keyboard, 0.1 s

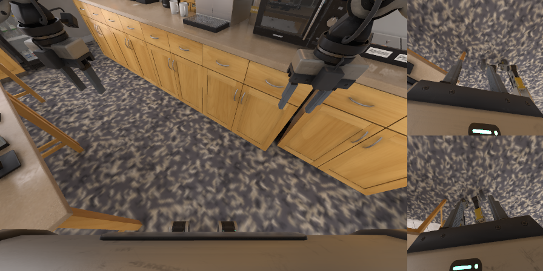R 239 240 268, 0 100 0, 97 0 -23, 56. L -331 239 346, 0 100 1, 98 0 -22, 56. Base. Head 0 54. Camera 1292, 0 81 58, 100 0 0

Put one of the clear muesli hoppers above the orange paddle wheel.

B 28 0 3.1
